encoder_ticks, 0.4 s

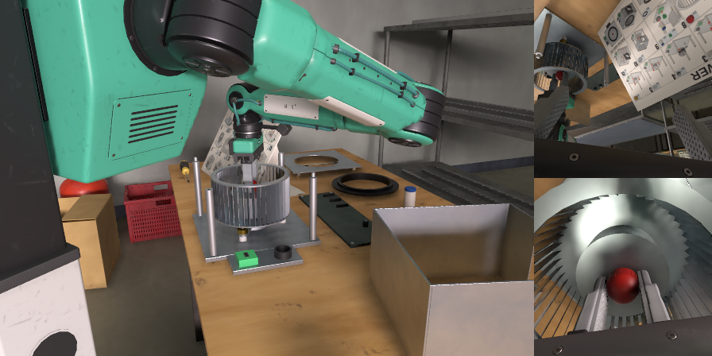R joints 65 23 -88 117 -114 93 159, 420 -19 119, 1 0 -100, -92 -39 0, 30. L joints 71 68 -53 101 113 -83 -60, 575 337 384, 14 -59 -79, 99 1 16, 110. Torso joints 712. Base. Camera -330 -603 439, 78 55 -30, 57 -82 -3
2792,2314,1049,3378,749,3110,3859,30,2852,2823,1442,3198,3331,1107,1371,110,712,0,0,2048

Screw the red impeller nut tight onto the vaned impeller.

2791,2314,1048,3380,748,3111,3862,45,2852,2823,1442,3198,3331,1107,1370,110,712,0,0,2048
